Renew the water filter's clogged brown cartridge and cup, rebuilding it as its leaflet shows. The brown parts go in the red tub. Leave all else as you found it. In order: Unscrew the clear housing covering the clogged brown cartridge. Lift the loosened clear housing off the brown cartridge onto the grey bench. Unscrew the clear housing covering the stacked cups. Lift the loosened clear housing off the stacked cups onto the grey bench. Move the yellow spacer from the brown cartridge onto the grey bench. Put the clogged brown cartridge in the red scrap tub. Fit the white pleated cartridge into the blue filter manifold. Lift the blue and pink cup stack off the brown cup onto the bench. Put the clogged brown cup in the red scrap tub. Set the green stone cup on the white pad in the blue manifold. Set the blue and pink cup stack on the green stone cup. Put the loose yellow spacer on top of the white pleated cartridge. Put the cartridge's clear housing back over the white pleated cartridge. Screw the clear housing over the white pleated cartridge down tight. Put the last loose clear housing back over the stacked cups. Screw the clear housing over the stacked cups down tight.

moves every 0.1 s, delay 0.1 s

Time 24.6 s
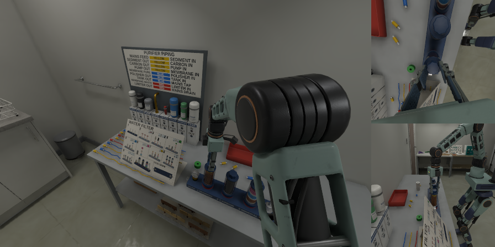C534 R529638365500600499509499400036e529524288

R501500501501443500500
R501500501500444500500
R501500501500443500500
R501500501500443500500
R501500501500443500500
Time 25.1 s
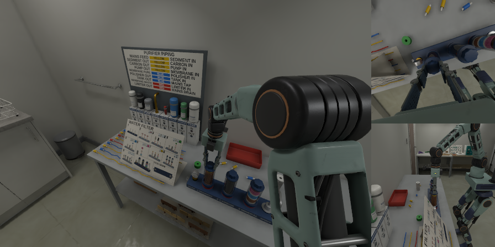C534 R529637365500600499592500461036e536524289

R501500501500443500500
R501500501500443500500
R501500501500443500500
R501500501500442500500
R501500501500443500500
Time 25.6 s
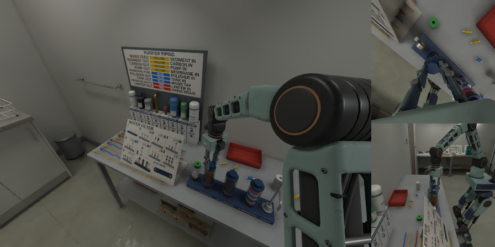C534 R529637365500600500577500564036e543524289

R500500501500443500500
R500500501500443500500
R500500501500443500500
R500500500500443500500
R500500500500442500500
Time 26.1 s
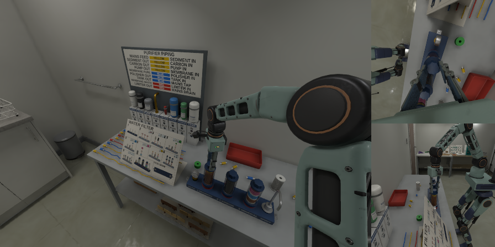C534 R529637365500600500480500598036e551525290

R501501500500443500500
R501501500500443500500
R501501500499443500500
R501501500499443500500
R501501500500444500500
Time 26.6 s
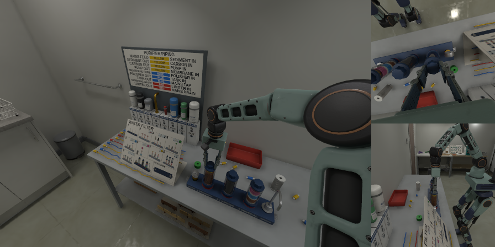C534 R529637365500600500404500529036e560528292

R501500500500449500500
R500500499500457499500e520512505
R500498500500475499500e519512505
R501497500500492500500
hold
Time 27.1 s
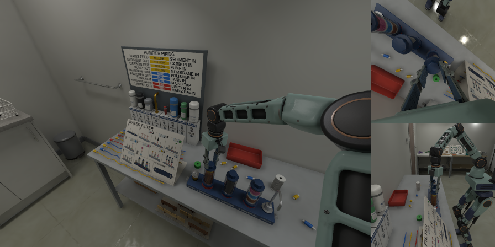C534 R529636365499600500410499457036e569533294

hold
hold
R500499500
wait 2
R500499499
hold
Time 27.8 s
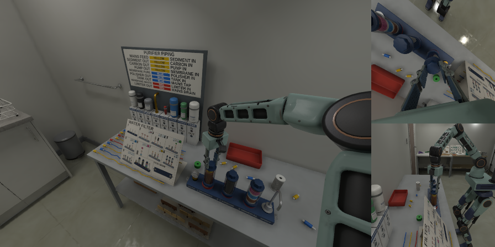C534 R529636365500600500410500457036e570534293

hold
hold
R499487500e508504500
R499474500e511502497
R501463500e510500495
R501458500e505497493
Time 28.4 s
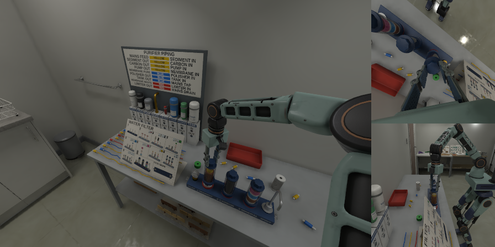C534 R529630364500600500410500457036e573534292

R501456500499500500500e500494493
R499455500e501497496
R499455500e500497497
R500455500e495495496
R497456499500504500500
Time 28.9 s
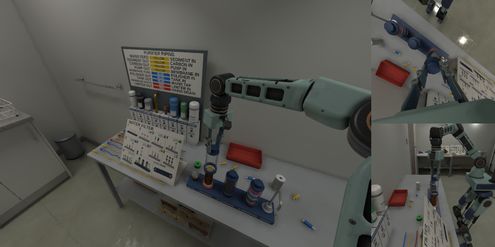C534 R529606365500600500410500457036e574532289

R492459498500511500500
R481470495500526500500
R470484492500542500500
R464494490500549499500
R462497489500551500500
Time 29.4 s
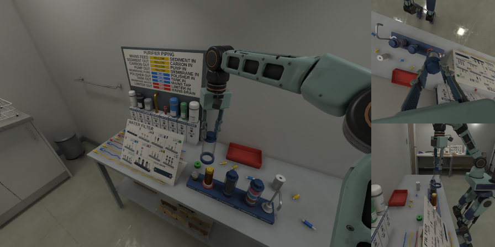C534 R522588362499600500400499494036e565526286

R463499489500552500500
R464500490500552500500
R466503491500553500500
R471507492500552501500
R480516494501551501500
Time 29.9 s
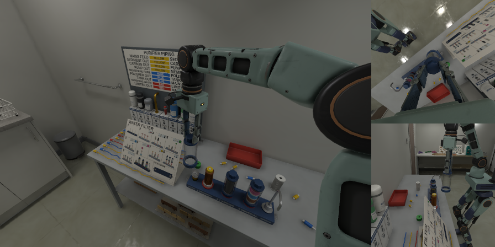C534 R502588357500600499440501580036e550521284

R488526496500552500500
R495532498500552500500
R499536500500553501500
R500537500500552501500
R500537500500551500500
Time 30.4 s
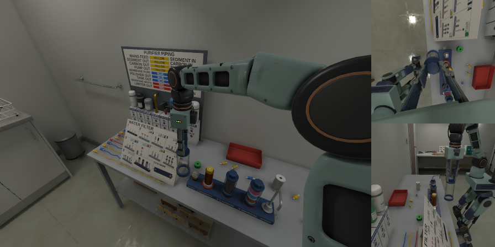C534 R496603355500600500534500594036e543520282

R500538500500552500500
R500538500500552500500
R500537500500552500500
R500538500500552500500
R500537500501552500500
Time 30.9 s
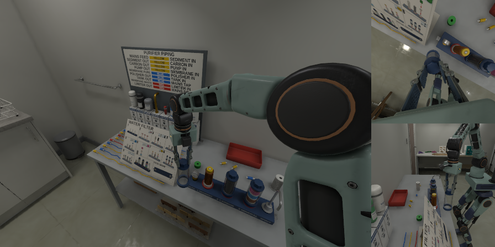C534 R495624355500600499597500524036e538522285

R500537500500548500500
R500537500500532500500
R500536500501514500500
R500525499
R500514499
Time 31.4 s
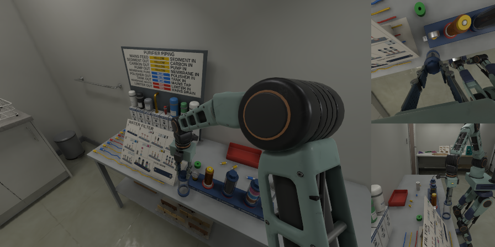C534 R496645355500600500590500456036e532526291

R500505500
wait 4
R500500500
R500501500
hold
hold
R500501500500501500515
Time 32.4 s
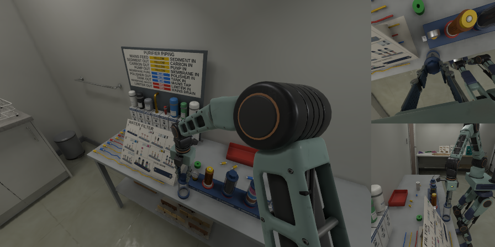C534 R495649355500600500590500456036e531527293

hold
hold
hold
hold
hold
R500496500
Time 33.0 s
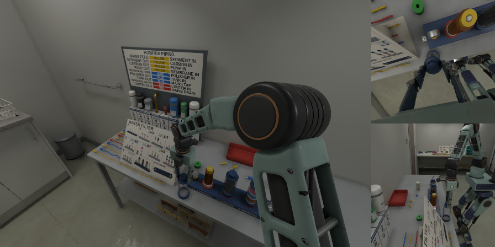C534 R495649355500600500590500455052e531527293

R500489500
R500481500
R500474499
R500474500
R500480500
